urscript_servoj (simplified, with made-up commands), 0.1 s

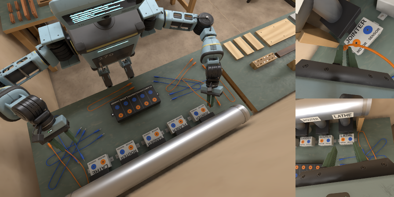R joints 121 74 -76 118 -101 76 -144, 528 -355 290, 61 10 -78, 16 -99 0, 46. L joints 102 68 -86 95 73 -43 -35, 623 405 100, 63 -17 -76, -74 -43 -52, 11. Torso joints 423. Base. Camera 725 -95 935, -34 19 -92, 45 89 2
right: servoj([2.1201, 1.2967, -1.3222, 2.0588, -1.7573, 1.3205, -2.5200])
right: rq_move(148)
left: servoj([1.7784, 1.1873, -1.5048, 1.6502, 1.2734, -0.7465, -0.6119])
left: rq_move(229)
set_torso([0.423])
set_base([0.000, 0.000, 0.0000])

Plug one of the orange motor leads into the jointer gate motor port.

right: servoj([2.1222, 1.2964, -1.3207, 2.0590, -1.7561, 1.3225, -2.5198])
left: servoj([1.8000, 1.1661, -1.5068, 1.6473, 1.3202, -0.7937, -0.2615])
left: rq_move(255)
